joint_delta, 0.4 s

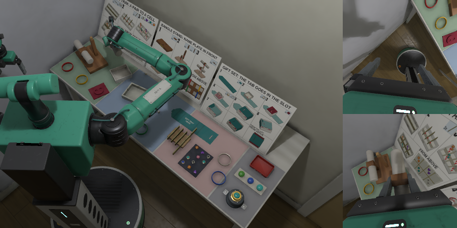R joints 84 43 -77 104 -116 67 36, 698 -142 229, 59 28 -76, 45 -89 2, 41. L joints -17 129 29 127 125 -74 48, 419 299 297, 0 0 -100, 0 -100 0, 110. Torso joints 597. Base. Camera -542 -501 1456, 53 2 -85, 2 -100 -1

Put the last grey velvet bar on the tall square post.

R503358497342518473421490 L501499500500500500500500 B500500500
